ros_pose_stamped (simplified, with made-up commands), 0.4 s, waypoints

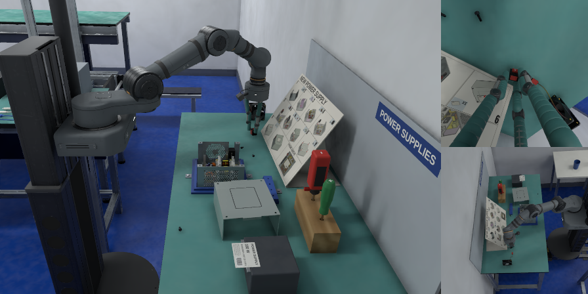R 623 296 31, 0 0 -100, -97 23 0, 25. Base. Camera 400 -1067 688, 5 87 -48, 100 -4 3
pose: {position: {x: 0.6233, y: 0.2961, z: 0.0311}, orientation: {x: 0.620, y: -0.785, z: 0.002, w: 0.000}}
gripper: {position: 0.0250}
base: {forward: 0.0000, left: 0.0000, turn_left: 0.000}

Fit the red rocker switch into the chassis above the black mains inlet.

pose: {position: {x: 0.6118, y: 0.2695, z: 0.0702}, orientation: {x: 0.536, y: -0.844, z: 0.001, w: 0.006}}
gripper: {position: 0.0168}
base: {forward: -0.0001, left: 0.0000, turn_left: 0.000}
